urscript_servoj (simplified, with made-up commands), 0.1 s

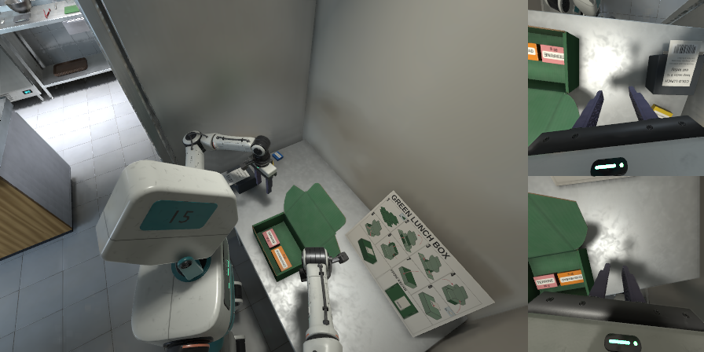R joints 122 15 -114 105 112 -69 80, 417 -30 151, 11 0 -99, 0 -100 0, 29. L joints 116 98 -105 125 94 -101 62, 299 428 130, 0 -1 -100, -55 83 -1, 60. Torso joints 401. Base. Camera 254 -254 1066, 4 62 -78, 99 -12 -4
right: servoj([2.1344, 0.2687, -1.9896, 1.8278, 1.9500, -1.2038, 1.3934])
right: rq_move(198)
left: servoj([2.0225, 1.7136, -1.8247, 2.1878, 1.6411, -1.7613, 1.0759])
left: rq_move(135)
set_torso([0.401])
set_base([0.000, 0.000, 0.0000])

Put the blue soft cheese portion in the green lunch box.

right: servoj([2.1331, 0.2673, -1.9910, 1.8275, 1.9484, -1.2026, 1.3943])
left: servoj([2.0596, 1.7432, -1.8593, 2.0354, 1.5773, -1.7800, 1.1776])
set_torso([0.402])
set_base([0.000, 0.000, -0.0001])
